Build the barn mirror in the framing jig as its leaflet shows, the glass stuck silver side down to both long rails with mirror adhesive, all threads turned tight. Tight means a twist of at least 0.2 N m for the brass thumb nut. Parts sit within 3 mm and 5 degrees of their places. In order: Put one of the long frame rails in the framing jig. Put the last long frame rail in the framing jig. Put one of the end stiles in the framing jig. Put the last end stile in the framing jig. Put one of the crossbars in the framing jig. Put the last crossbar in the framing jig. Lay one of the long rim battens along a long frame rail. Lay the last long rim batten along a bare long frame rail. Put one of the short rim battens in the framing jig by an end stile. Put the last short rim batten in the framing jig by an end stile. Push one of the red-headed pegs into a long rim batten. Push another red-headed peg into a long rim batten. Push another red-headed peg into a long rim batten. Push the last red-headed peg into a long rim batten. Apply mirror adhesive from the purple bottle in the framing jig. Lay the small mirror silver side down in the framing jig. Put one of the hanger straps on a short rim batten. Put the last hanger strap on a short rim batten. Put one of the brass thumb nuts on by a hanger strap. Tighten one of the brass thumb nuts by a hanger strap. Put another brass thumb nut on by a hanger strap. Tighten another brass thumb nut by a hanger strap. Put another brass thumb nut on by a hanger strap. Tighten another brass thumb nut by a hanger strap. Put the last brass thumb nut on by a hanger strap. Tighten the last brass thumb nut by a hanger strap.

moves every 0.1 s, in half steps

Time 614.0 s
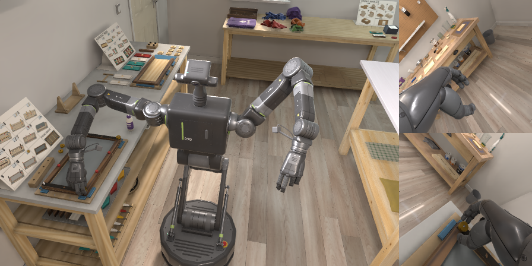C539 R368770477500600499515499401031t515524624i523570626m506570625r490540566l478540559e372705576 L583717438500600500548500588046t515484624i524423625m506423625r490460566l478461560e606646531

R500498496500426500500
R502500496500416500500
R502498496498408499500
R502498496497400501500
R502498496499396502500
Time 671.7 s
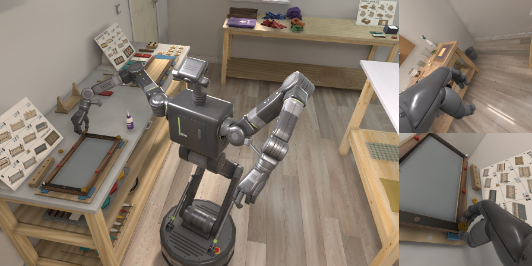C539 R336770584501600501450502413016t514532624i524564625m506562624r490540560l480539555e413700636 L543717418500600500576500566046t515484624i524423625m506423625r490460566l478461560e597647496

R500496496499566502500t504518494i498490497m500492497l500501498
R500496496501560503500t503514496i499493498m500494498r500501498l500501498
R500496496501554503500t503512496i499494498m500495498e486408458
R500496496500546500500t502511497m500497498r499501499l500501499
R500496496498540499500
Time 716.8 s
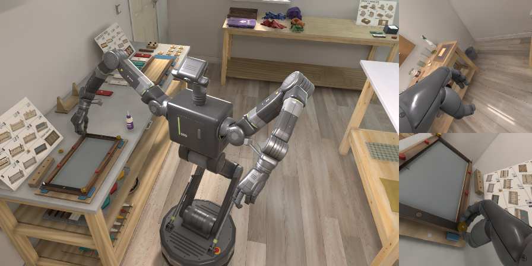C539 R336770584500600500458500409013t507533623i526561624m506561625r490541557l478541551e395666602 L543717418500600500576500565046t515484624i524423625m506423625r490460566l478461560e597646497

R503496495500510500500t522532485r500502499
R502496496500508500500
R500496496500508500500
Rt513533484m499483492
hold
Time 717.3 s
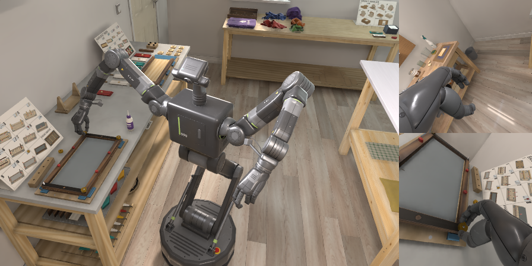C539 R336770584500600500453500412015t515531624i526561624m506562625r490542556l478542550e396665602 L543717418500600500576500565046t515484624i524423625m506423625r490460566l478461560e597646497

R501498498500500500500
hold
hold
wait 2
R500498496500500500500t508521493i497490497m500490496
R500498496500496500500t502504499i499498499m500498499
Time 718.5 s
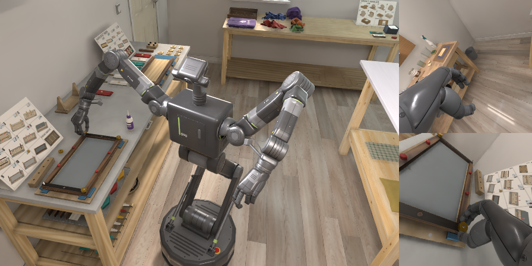C539 R336770584500600500461500408022t515528624i526565624m506566625r490542556l478542551e395666602 L543717418500600500576500565046t515484624i524423625m506423625r490460566l478461560e597646497

R501498498500494500500i499509501r500499504l500499503
Rt500496500i498505501m500504500r500497505l501498506
Ri498500500r500499506l500499504
Ri499498500l500500502
Rr500501503l500500502
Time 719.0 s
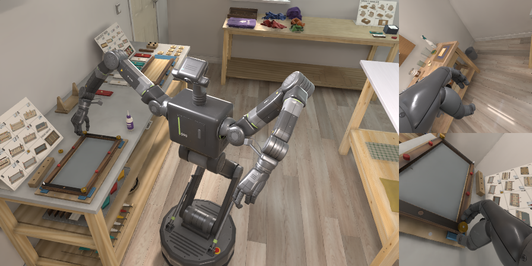C539 R336770584500600500463500407033t515522624i524571625m506571625r490540564l478540557e395667602 L543717418500600500576500565046t515484624i524423625m506423625r490460566l478461560e597646497

Rr500500502
Rr500500502
Rl500500502
R501498498
hold
Rl501499501
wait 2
R501482498
R507466499500496500500
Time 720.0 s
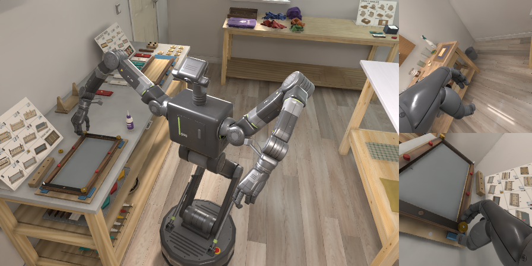C539 R336770584500600500462500407033t515522624i524570625m506571625r491540566l479539560e395666602 L543717418500600500576500565046t515484624i524423625m506423625r490460566l478461560e597646497

R529452500500486500500
R550448501501478498500
R553460500501476498500
R544480500500480500500
R525494498500488500500
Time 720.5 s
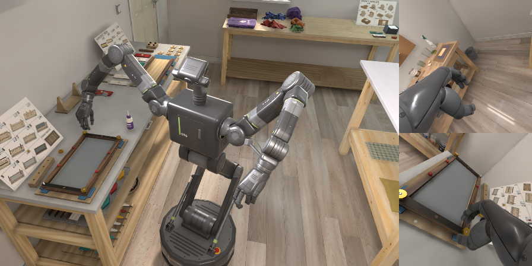C539 R346760585500600500477500403033t515522624i524570625m506571625r491540566l479539560e402658602 L543717418500600500576500565046t515484624i524423625m506423625r490460566l478461560e597646497

R507496499
hold
hold
hold
B507497500
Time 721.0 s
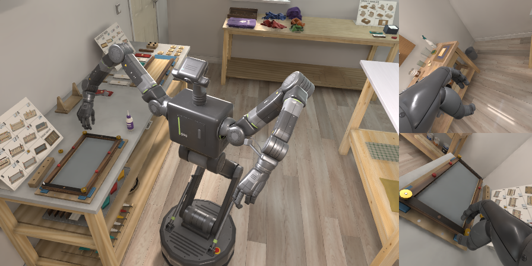C539 R348759585500600500480500402033t515522624i524570625m506571625r491540566l479539560e403657601 L543717418500600500576500565046t515484624i524423625m506423625r490460566l478461560e597646497

B519493500
B533488500
B544483501
B553480501
B557478501
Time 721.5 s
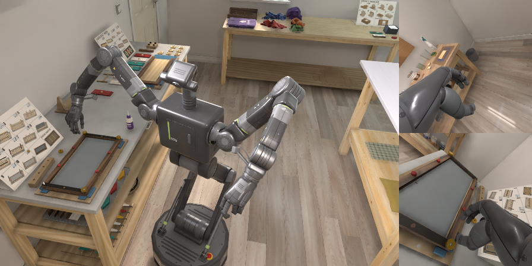C539 R332759572500600500480500402033t515522624i524570625m506571625r491540566l479539560e387658589 L528717405500600500575500566046t515484624i524423625m506423625r490460566l478461560e581646484

B557478500
R505496504 B553480500
B545483500
B535487501
B522491501
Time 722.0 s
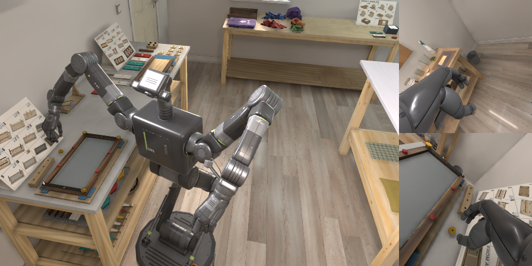C539 R310760555500600500480500402033t515522624i524570625m506571625r491540566l479539560e365657573 L505717389500600500575500566046t515484624i524423625m506423625r490460566l478461560e560646468

B508497500
hold
hold
hold
hold
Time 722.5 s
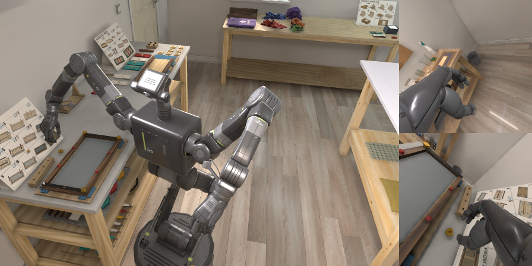C539 R309759555499600500480500402033t515522624i524570625m506571625r491540566l479539560e363657571 L505717389499600500575501566046t515484624i524423625m506423625r490460566l478461560e558646467

hold
hold
hold
hold
hold
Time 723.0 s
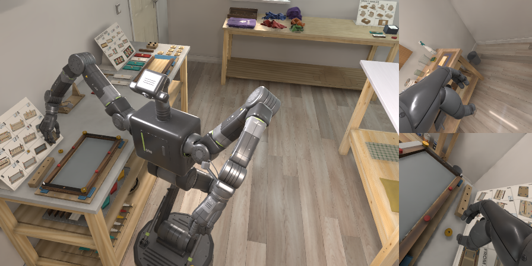C539 R308759555500600500480500402033t515522624i524570625m506571625r491540566l479539560e363657571 L504717388500600500575500566046t515484624i524423625m506423625r490460566l478461560e558646467

hold
Rt500499501i500503501m500499499
Rt500491502i498512502m499488492
Rt500479501i496524501m499478477
Rt500471498i494528498m500478463
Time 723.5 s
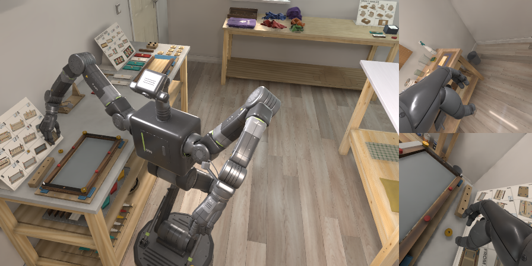C539 R308759555500600500480500402043t515512626i522584627m505557614r491540566l479539560e363657571 L504717388500600500575500566046t515484624i524423625m506423625r490460566l478461560e558646467

Rt500475497i494521496m502486462
Ri495511497m501495476
hold
Rm500500496
Ri500499500
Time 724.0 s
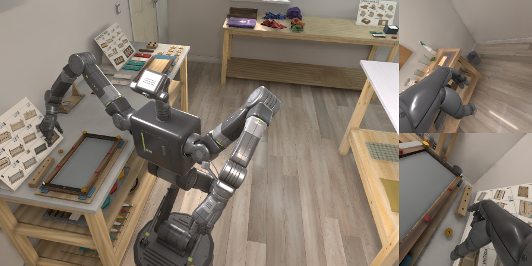C539 R308759555500600500480500402072t515488623i515606624m506543575r491540566l479539560e363657571 L504717388500600500575500566046t515484624i524423625m506423625r490460566l478461560e558646467

R501520498t500506501i500494502
R503554499t500511502i500489502
R501556498t500513501i500485499
R499528497t500511498i500488496
Rt500510492i500490489
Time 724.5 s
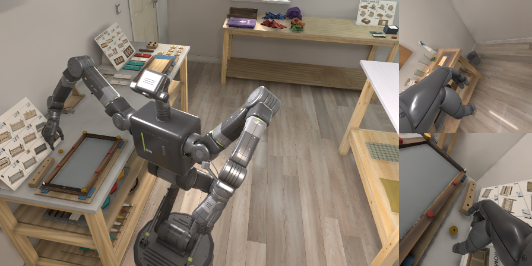C539 R308769555500600500480500402048t515502624i515588623m506543574r491540566l479539560e360663574 L504717388500600500575500566046t515484624i524423625m506423625r490460566l478461560e558646467

Rt500511485i501489484
Rt501510485i501490487
Rt501510490i501491494
R501498498t500505496i500497499
Rt500503499i500497500
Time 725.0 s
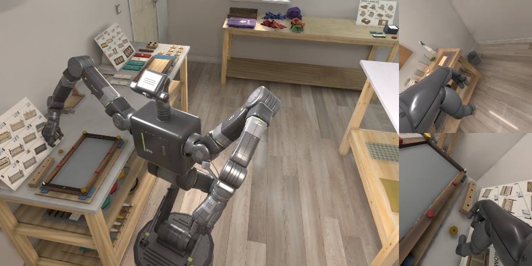C539 R309768555500600500480500402025t516518607i516573608m506543574r491540566l479539560e360663574 L504717388500600500575500566046t515484624i524423625m506423625r490460566l478461560e558646467

Ri500499500
R501506498t501505498i501494498m500500499r500500499l500501498
R501520498t500502500i500499500m500501500r499500500l500500499
R499538497t500503499i500497499m500500499
R499552497t501509498i501492498m500500497r500500498l500500498
